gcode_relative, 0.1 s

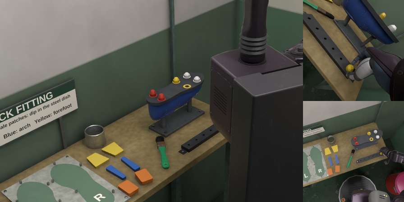R 437 -150 30, 0 0 -100, 78 63 0, 16, tips 13 19 105, 12 59 106, 5 37 62, -8 34 55, -18 33 50. Base. Camera -838 569 959, 82 -28 -50, -35 -93 -5

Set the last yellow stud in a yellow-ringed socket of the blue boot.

G91 G1 X0.0 Y-0.1 Z-0.7 A0.0 B0.0 C0.0 S5.7
M100 (thumb) 0.1 1.2 -2.0
M100 (index) -0.1 -1.7 -1.9
